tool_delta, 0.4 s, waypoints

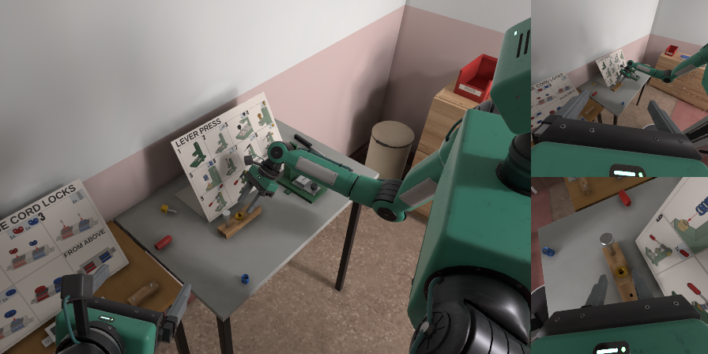R -58 1003 957, -54 77 -34, -54 0 84, 45. L -168 511 333, 14 40 91, 98 10 -19, 110. Base. Camera 1081, 0 68 74, 100 -1 0

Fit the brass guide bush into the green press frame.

R496502545500500500500 L500500500 B500500500
